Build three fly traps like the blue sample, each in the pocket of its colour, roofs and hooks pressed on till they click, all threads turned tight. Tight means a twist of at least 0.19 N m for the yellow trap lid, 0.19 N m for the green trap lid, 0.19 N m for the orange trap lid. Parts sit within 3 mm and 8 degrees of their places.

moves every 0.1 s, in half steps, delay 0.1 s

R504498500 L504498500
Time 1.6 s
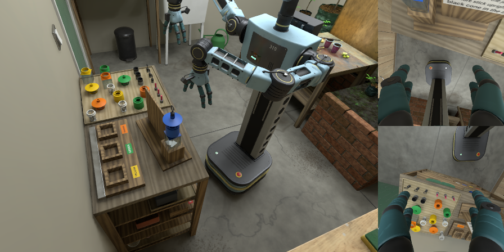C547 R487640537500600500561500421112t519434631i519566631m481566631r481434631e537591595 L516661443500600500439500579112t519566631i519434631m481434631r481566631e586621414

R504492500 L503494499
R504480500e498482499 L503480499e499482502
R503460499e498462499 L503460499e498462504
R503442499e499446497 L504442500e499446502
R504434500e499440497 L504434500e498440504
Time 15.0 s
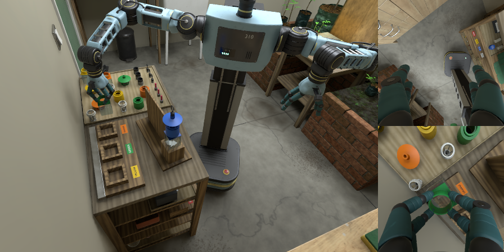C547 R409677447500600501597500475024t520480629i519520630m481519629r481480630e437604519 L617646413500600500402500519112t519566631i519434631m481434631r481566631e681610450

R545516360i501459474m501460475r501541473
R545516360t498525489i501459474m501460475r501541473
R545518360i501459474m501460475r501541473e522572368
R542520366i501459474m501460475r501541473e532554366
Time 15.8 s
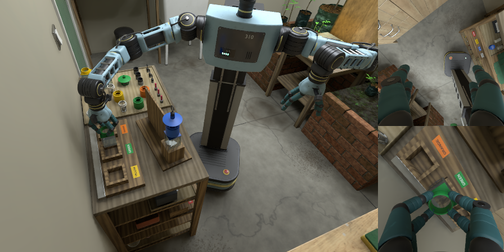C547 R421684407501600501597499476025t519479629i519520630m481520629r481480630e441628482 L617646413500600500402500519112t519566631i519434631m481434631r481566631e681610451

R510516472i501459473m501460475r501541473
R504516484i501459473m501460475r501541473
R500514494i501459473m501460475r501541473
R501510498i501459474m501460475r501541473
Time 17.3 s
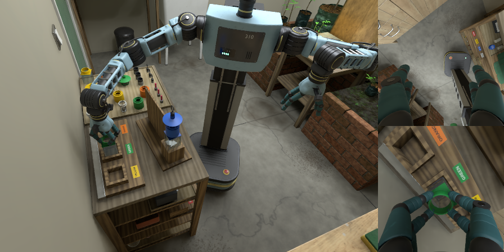C547 R422690401500600501597500477025t519479629i519520630m481520629r481480630e445631474 L617646413500600500402500519112t519566631i519434631m481434631r481566631e681610451

R501522503i502459474m502460475r502541473
R501514503i502459473m502460475r502541473
Ri502459473m502460475r502541473
Ri502459473m502460475r502541473
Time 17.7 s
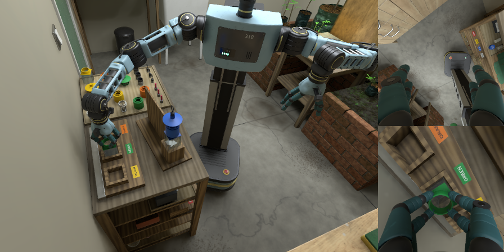C547 R422695401500600501597500477025t519479629i519520630m481519629r481480630e446632473 L617646413500600500402500519112t519566631i519434631m481434631r481566631e681610451

Ri502459473m502460475r502541473
Ri502459473m502460475r502541473
Ri502459473m502460475r502541473
Rt499519493i502467483m502468484r502533482
Rt500507498i501488496m501488496r501512496
Rt500499500i500501500m500501500r500499500
Rt500497500i500503500m500503500r500497500
Rt500496500i500504500m500504500r500496500
Rt499494501i500507501m500507501r500494501
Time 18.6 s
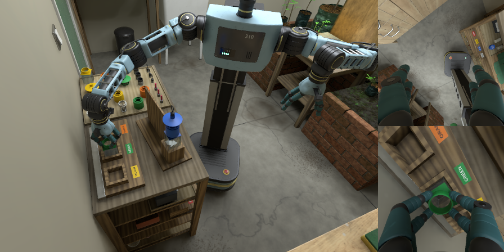C547 R422695401500600500597500477030t520477630i519523630m481522630r481477630e446632473 L617646413500600500402500519112t519566631i519434631m481434631r481566631e681610451

Rt499493501i500507501m500509501r500493501
Rt499495501m500506501r500495501
R501494503t500498500i500502500r500498500
R501476503t500500501
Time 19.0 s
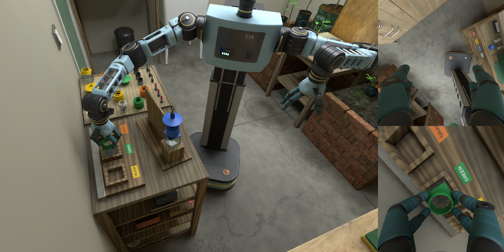C547 R422695401500600500597500477043t519470630i519530631m481530631r481471631e446632473 L617646413500600500402500519112t519566631i519434631m481434631r481566631e681610451

R500456506t500498500i500502500m500502500r500498500
R497452527500502500500
R492458555500504500500
R484470591
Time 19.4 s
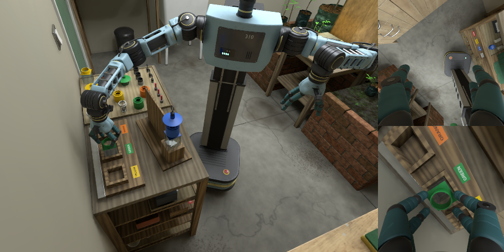C547 R422690401500600500597500477047t519468631i519531631m481531631r481469631e445631475 L617646413500600500402500519112t519566631i519434631m481434631r481566631e681610451

R476480620500506500500
R474488641501506498500
R473494649501506498500
R474496652501506498500
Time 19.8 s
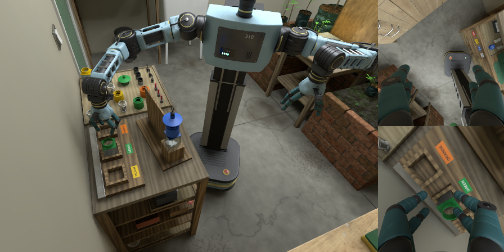C547 R419687417499600500597501474048t519468631i519532631m481532631r481468631e438626492 L617646413500600500402500519112t519566631i519434631m481434631r481566631e681610451

R474498652501508498500
R475498654503508499500
R475498654503508499500
R473498653501508498500
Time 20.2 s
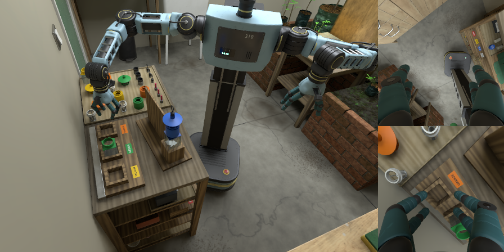C547 R415687440499600499596501471048t519468631i519532631m481532631r481468631e436612512 L617646413500600500402500519112t519566631i519434631m481434631r481566631e681610451

R473498653501508498500e534408579
R471500655501510498500
R471500655501510498500
R473500655501508498500
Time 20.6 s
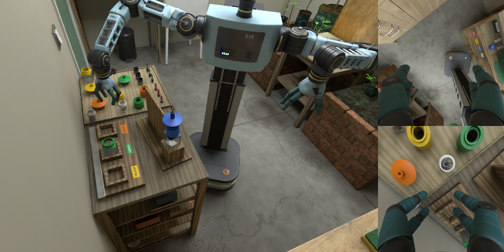C547 R410687464499600500594501467048t519468631i519532631m481532631r481468631e440596525 L617646413500600500402500519112t519566631i519434631m481434631r481566631e681610450

R473500653501508498500
R475500650503508499500
R475500643e538474550
R478500621502506501500
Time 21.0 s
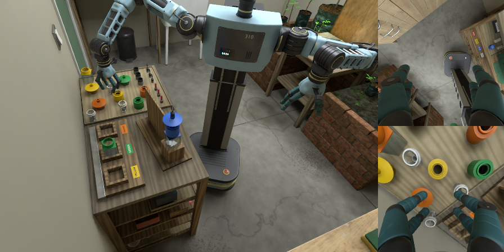C547 R406687487500600500593500463048t519468631i519532631m481532631r481468631e447587534 L617646413500600500402500519112t519566631i519434631m481434631r481566631e681610450

R484500597
R490500561500504500500
R495498533
hold
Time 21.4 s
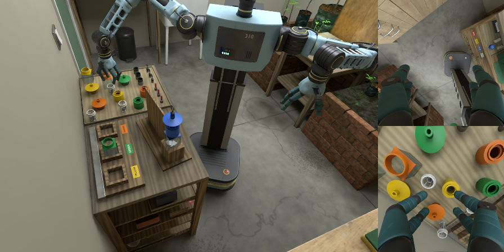C547 R403687504500600500592500460048t519468631i519532631m481532631r481468631e452585540 L617646413500600500402500519112t519566631i519434631m481434631r481566631e681610450

hold
hold
hold
B497497500
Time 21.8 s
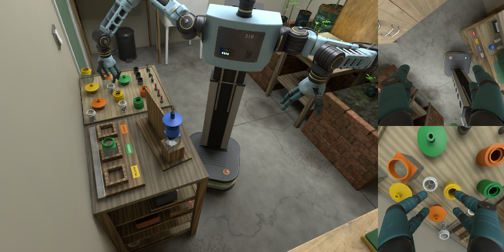C547 R403687505500600500592500460048t519468631i519532631m481532631r481468631e452585540 L617646413500600500402500519112t519566631i519434631m481434631r481566631e681610450

B489488500
R500500504 B478477500
B469468500
B466464499
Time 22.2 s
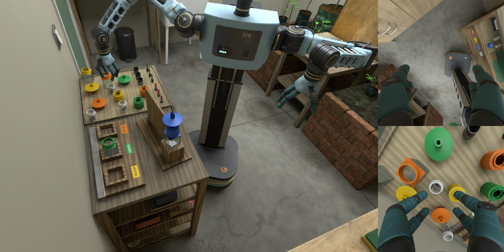C547 R399687511500600501592501460048t519468631i519532631m481532631r481468631e448585546 L613647419500600501402500519112t519566631i519434631m481434631r481566631e677610456

B468466499
B474473499
B485484500
hold
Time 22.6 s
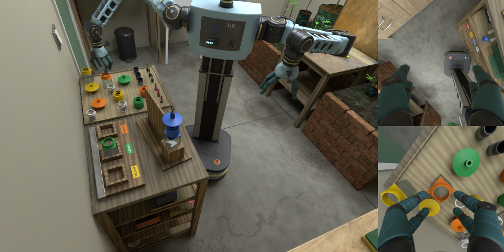C547 R386688529501600499591499459048t519468631i519532631m481532631r481468631e437585562 L600645437501600499402501520112t519566631i519434631m481434631r481566631e666610471

hold
hold
hold
hold
